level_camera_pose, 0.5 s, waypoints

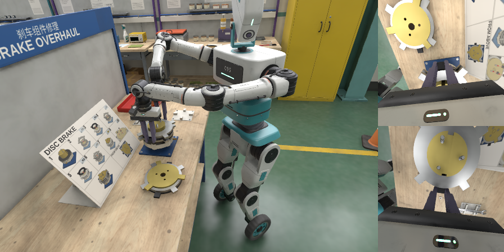R -180 597 1016, 0 100 0, -98 0 18, 24. L -215 596 827, 1 100 0, -98 1 18, 24. Base. Camera 707, -3 54 84, 100 6 0
R455649504500600500402500518024 L446649457501600500402501518024 B500500500

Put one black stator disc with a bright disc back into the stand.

R455649504500600500402500518000 L446649457500600500402500518000
